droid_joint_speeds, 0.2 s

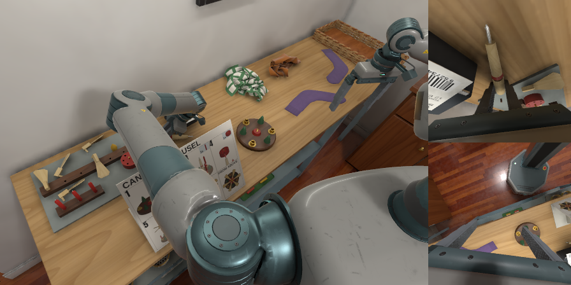R joints 94 61 -81 121 -82 99 -120, 501 -328 325, 0 0 -100, 0 100 0, 128. L joints 78 26 -114 74 -116 87 -34, 671 345 17, 3 57 -82, -100 5 0, 27. Torso joints 812. Base. Camera -1 299 885, 57 -17 -80, -18 -98 9

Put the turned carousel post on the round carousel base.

[0.00, 0.00, 0.00, 0.00, 0.00, 0.00, 0.00, 0.00, 0.14, 0.09, 0.06, 0.18, 0.10, 0.13, 0.01, 0.85, 0.000, 0.000, 0.000, 0.00]
